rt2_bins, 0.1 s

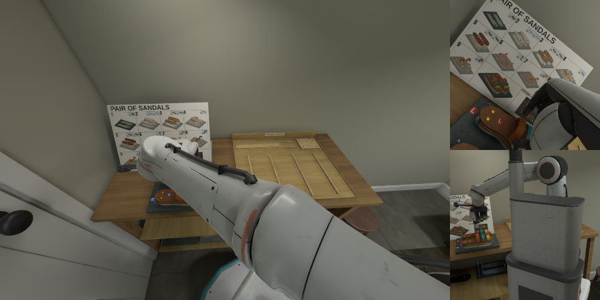R 150 595 889, 5 7 -100, 67 73 9, 33, tips 21 29 176, 22 104 178, 9 62 105, -14 57 94, -31 56 85. Base. Head 43 46. Camera -2 213 1386, 51 47 -72, 68 -73 0

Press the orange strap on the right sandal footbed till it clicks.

0 128 128 124 128 128 128 193 128 128 128 128 128 128 128 128 128 128 128 128 128 128 128 128 128 128 128 128
